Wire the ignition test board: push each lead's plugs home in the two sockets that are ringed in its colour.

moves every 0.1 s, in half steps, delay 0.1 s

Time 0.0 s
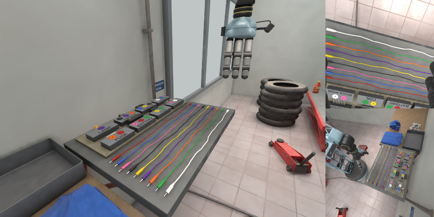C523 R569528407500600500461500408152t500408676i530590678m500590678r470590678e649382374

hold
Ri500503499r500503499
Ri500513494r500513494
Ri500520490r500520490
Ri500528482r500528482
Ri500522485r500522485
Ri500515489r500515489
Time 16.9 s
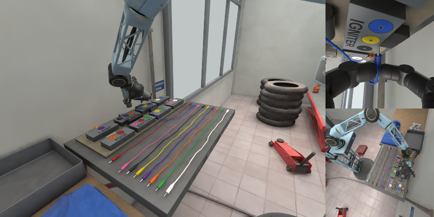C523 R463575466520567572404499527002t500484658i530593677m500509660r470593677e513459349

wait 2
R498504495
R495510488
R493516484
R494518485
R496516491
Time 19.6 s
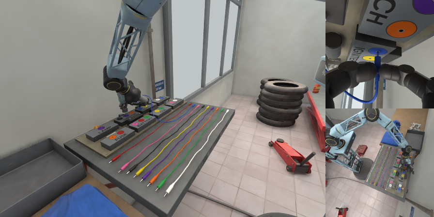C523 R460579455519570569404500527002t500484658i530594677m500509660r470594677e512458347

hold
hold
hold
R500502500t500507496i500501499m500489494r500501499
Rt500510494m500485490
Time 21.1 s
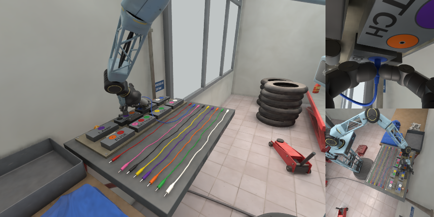C523 R460582455519570569404500527002t500484659i530594676m500509660r470594676e512461347

R501514503
R501516503
R501518503
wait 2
R501514503t500512493m500482489
R501510503t500500501m500499500
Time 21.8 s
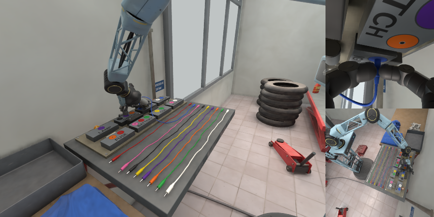C523 R460583455519570569404500527002t500484659i530594676m500509660r470594676e512462347

R501506503t500499500m500500501
R502502501m500501500
Rt500499500m500502500
Rt500498500i500502499m500503500r500502499
Rt500495500i500504498m500506500r500504498
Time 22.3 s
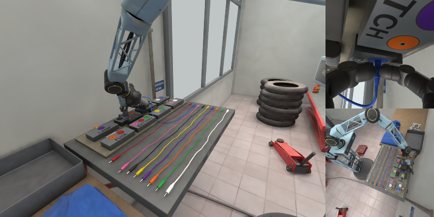C523 R460583456519570569404500527004t500482659i530594676m500510660r470594676e512461347

R500498500497500501500t500493499i500517491m500510500r500516491
R499490497492500502500t500491500i500520489m500512500r500520489
R498478495481500505500t500493499i500517490m500510500r500517490
R496466491470500508500t500497500i500515489r500515490
R497456489462502511500i500511492r500510492
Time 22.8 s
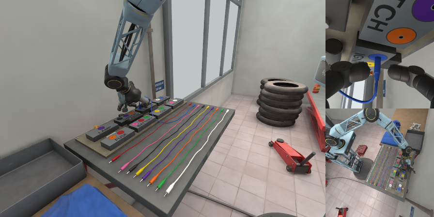C523 R459580455517576562404500527026t500474658i530614665m500522660r470614665e513456350

R500450488459502511500r500508493
R505446491456502512500i500504497
R525432500455506514500i500501499r500503498
R550418512457514515500
R578420525464522514500
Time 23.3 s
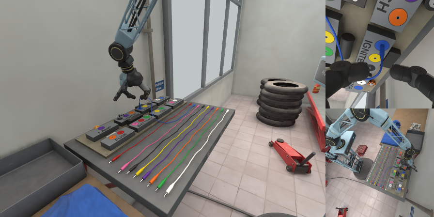C523 R462566452509594532404499529027t500474658i530624658m500524660r470625657e528434373

R599436533470528513500i500503497
R614462539478534511500
R623484542483538509500
R625504539490542506500
R622514539493542505500
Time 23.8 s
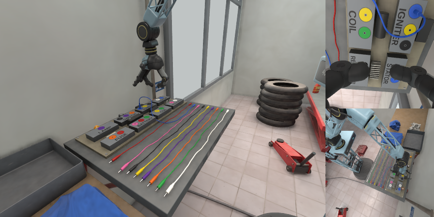C523 R489555461504599512416497554027t500474658i530622659m500524660r470625657e549415390

R622518539495542504500
R624516540495542504500
R625516539497542505500
R622518539499540506500
R617524536499538506500
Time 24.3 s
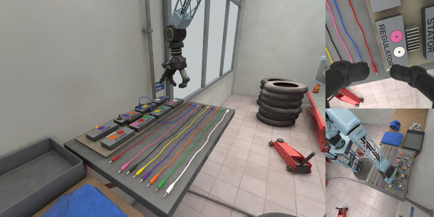C523 R520560471502600507442496581027t500474658i530622659m500524660r470625657e562409398

R611534535498536503500
R593550530498530503500
R574566524500524504500
R555576513500518504500
R540576511501512503500
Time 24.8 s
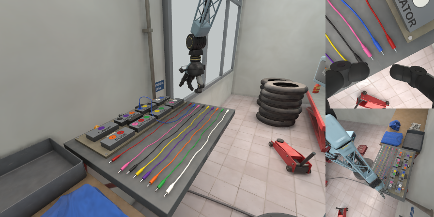C523 R544572478499600505467495594027t500474658i530622659m500524660r470625657e571410410

R527564506499508502500
R517548503
R511526501
hold
R498500499502502501500
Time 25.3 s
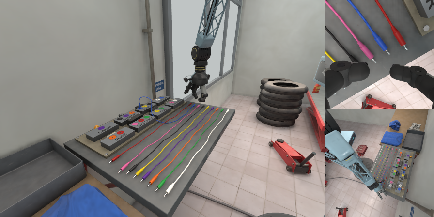C523 R550585480499600505471495596027t500474658i530622659m500524660r470625657e572418419

hold
R500500500500500500500
hold
R500498500
R500480500
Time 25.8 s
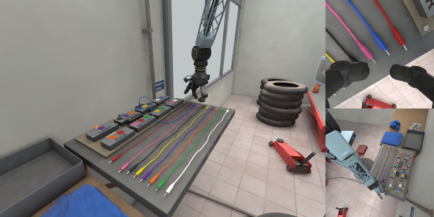C523 R550585480498600505472495596027t500474658i530622659m500524660r470625657e572418419

R500458500
R498430499500504500500
R497408498500508500500
R489394499500520500500
R486394497500534500500
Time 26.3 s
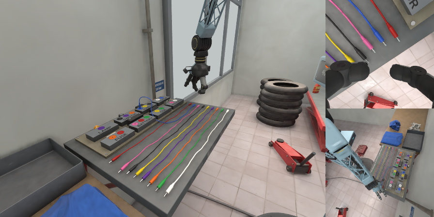C523 R549569479498600506476494597027t500474658i530622659m500524660r470625657e574410412

R484422496498546499500
R488456498499554497500
R491488500499558497500
R494504499500558500500
R495512497500558500500
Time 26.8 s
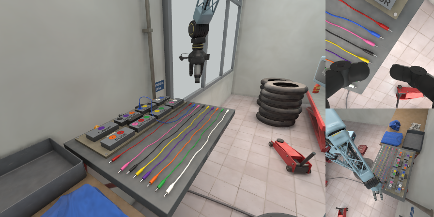C523 R546555479501600505520495598027t500474658i530622659m500524660r470625657e570403399

R496514500500558500500
R494516499501558498500
R496516500501556498500
R497514498500556500500
R497516498500556500500
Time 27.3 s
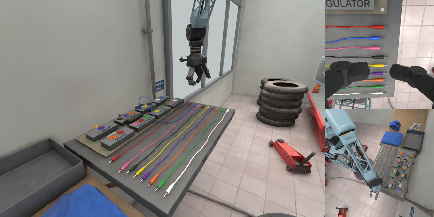C523 R545559478503600504566495575027t500474658i530622659m500524660r470625657e560408396

R496520500500556500500
R496526500501556498500
R496546500501552498500
R495568497502544501500
R497584498502534501500
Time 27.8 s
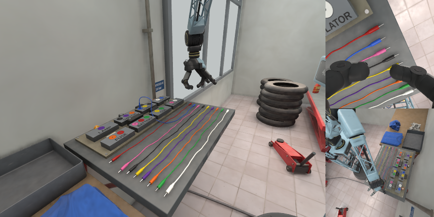C523 R543567478505600502593495535027t500474658i530622659m500524660r470625657e551416395

R498584499500524500500
R500572500500514500500
R500554500502508501500
R500528500502504501500
R499510497
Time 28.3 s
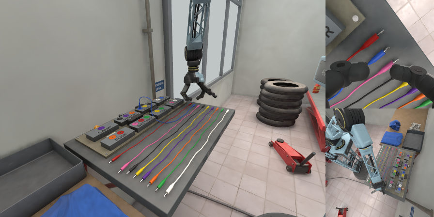C523 R543585478505600501598495519027t500474658i530622659m500524660r470625657e545429401

R500500500
hold
hold
hold
R500502500
R500506500
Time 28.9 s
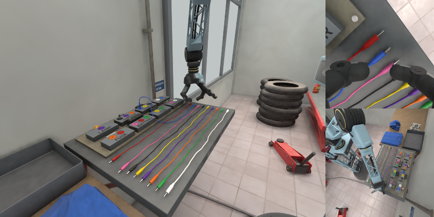C523 R543586478505600501598495519027t500474658i530622659m500524660r470625657e545430401

R498510499
R498512499
R500512500500498500500
R500512500
R500512500
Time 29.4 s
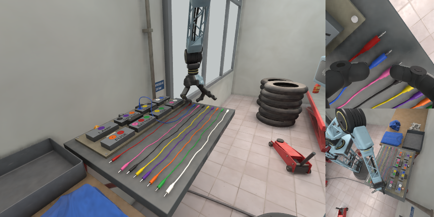C523 R543588478505600501598495520027t500474658i530622659m500524660r470625657e544432402

R499512497
R499512497
R500512500
R500512500
R500512500500498500500
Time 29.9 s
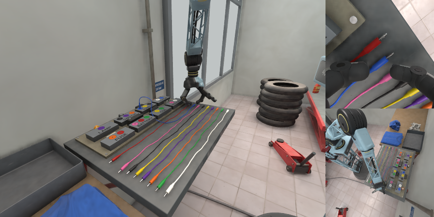C523 R543592478505600501598495520027t500474658i530622659m500524660r470625657e544434403

R498512499
R498512499
R500512500
R500510500
R500498500
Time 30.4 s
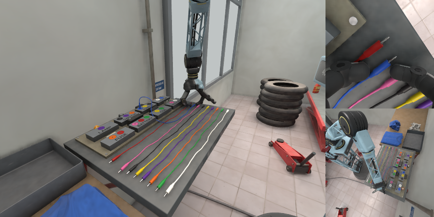C523 R542594478505600501598495521027t500474658i530622659m500524660r470625657e544436404

R502498501
hold
hold
hold
hold
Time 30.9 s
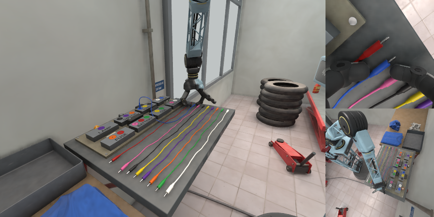C523 R542594478505600501598495521027t500474658i530622659m500524660r470625657e544435405

hold
Rt500502500i500502498m500498500
Rt500505500m500495500
R501502498m500495500
Rt500504500m500495500
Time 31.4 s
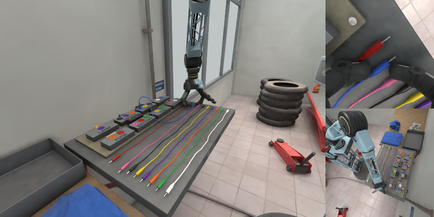C523 R542594478505600501598495521022t500476658i530622660m500522660r470625657e544435404

Rt500503500m500495500
Rt500503500m500495500
Rt500503500m500495500
Rt500504500m500495500
Rt500504500m500495500
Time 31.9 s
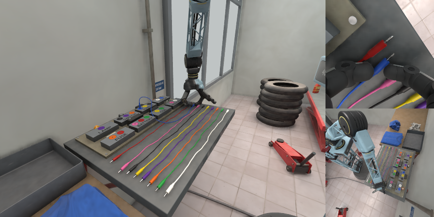C523 R542594478505600501598495521012t500480658i530621660m500515660r470625657e544435404

Rt500504500m500494500
Rt500501499m500497498
Rt500503498i500500499m500494497r500497502
Rt500504498i500498502r500494505
Ri500496503m500494497r500493506
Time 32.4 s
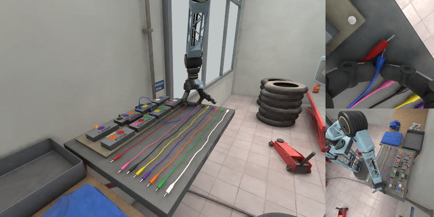C523 R542594478505600501598495521004t500483658i530620661m500510660r470623659e544435405

Ri500496503r500492506
Rt500504498i500495503m500493497r500492506
Rt500505498i500497502m500493496r500492506
Ri500498501r500492505
Rm500492496r500492505
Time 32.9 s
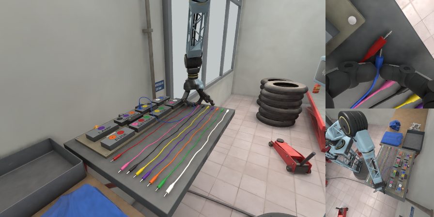C523 R542594478505600501598495521002t500484657i530608670m500509660r470612667e544435404

Ri500501499r500492505
R499494502t500507497i500504497m500489494r500492505
R499476502i500507496r500494503
R494452503499498502500t500508496i500508495m500488493r500498501
R486422508497492501500m500487492r500500499
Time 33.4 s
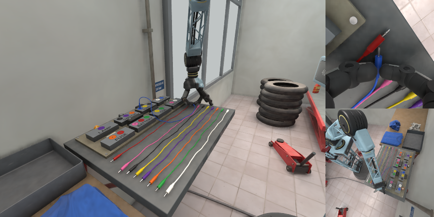C523 R542591478505600501598495521002t500484658i530607671m500509660r470602673e544434404

R475404516494484499500t500509495m500486492r500500499
R462390527490472497500m500485491r500499501
R452392532489464496500
R448402535485456494500t500510494m500484490r500498501
R446420534483448493500
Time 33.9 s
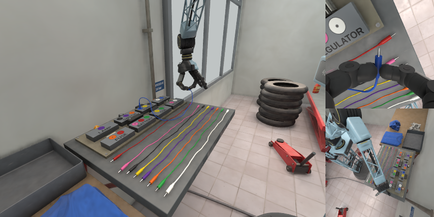C523 R534566483507600496591495542002t500484658i530611668m500509660r470603673e547424399

R452446532484444491500t500511494i500499501m500482489r500497501
R456470528485446489500i500498501r500497501
R462488522486446488500t500512493m500481488r500496502
R463498520486444488500
R466502520489444487500i500502499r500497502
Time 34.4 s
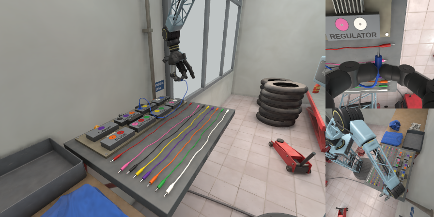C523 R523555490520597490560496580001t500485658i530606672m500509660r470597675e547430403

R466502520490446485500
R464502519493446484500
R464502519493446484500
R465502517495446484500
R467502518498446483500
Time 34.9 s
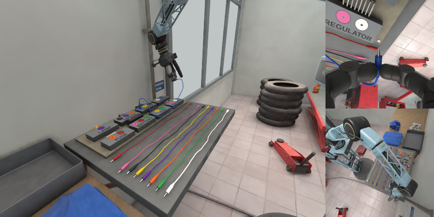C523 R514555495537593496515498599001t500485658i530607671m500509660r470595676e542442407

R465500517501446482500
R465500517501446482500
R466500515503446483500
R466502515504444484500
R467500514507444483500
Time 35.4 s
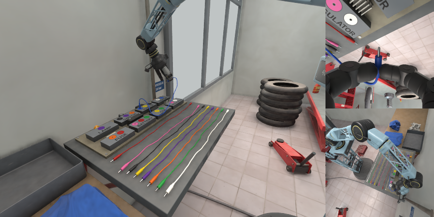C523 R506556500547586517467499594001t500485658i530607671m500509660r470595676e535450403

R469500515509446484500
R468500516511446485500
R469502515511446488500
R470506513513446489500
R475514511513448489500
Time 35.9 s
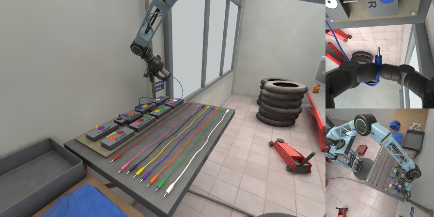C523 R498556505543578546427500568001t500485658i530607671m500509660r470595676e529449392

R481536510514450492500
R487556507513454493500
R494574503512462495500
R498578499508470498500
R501570498507480499500
